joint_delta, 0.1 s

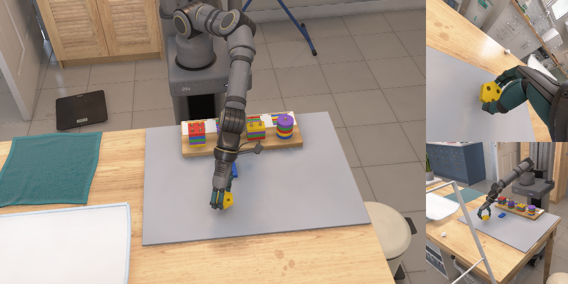R joints -37 67 -53 67 36 34 25, 669 36 814, 0 0 -100, 87 -49 0, 45, tips 13 9 104, 18 67 105, 3 67 105. Torso joints 493. Base. Camera 1455 -11 1813, -71 3 -70, 9 99 -5

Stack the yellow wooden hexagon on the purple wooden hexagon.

R366424437681479491564485t501514498i499491499m500494499
